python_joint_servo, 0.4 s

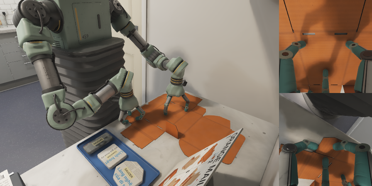R joints 30 19 -67 117 80 -124 41, 318 -16 7, 3 14 -99, 20 97 14, 43, tips 0 -30 133, 25 15 132, -25 15 132. L joints 33 24 -43 96 89 -132 -71, 461 176 17, -1 0 -100, 95 31 -1, 118, tips 0 67 146, 58 -33 147, -58 -33 147. Torso joints 396. Base. Camera 721 -561 538, -47 73 -49, 84 54 -1
right.servo_j([0.524, 0.331, -1.170, 2.034, 1.402, -2.164, 0.722])
right.gripper.move(0.043)
right.move_thumb(0.000, -0.030, 0.133)
right.move_index(0.025, 0.015, 0.132)
right.move_middle(-0.025, 0.015, 0.132)
left.servo_j([0.582, 0.427, -0.744, 1.674, 1.557, -2.303, -1.242])
left.gripper.move(0.118)
left.move_thumb(0.000, 0.067, 0.146)
left.move_index(0.058, -0.033, 0.147)
left.move_middle(-0.058, -0.033, 0.147)
torso.move(0.396)
base.move(0.000, 0.000, 0.000)

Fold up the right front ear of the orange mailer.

right.servo_j([0.451, 0.371, -1.089, 2.076, 1.290, -1.983, 0.550])
right.move_thumb(0.000, -0.031, 0.133)
right.move_index(0.026, 0.015, 0.132)
right.move_middle(-0.026, 0.015, 0.132)
left.servo_j([0.558, 0.424, -0.737, 1.674, 1.510, -2.275, -1.268])
left.gripper.move(0.115)
left.move_thumb(0.000, 0.067, 0.147)
left.move_index(0.057, -0.035, 0.148)
left.move_middle(-0.055, -0.032, 0.148)
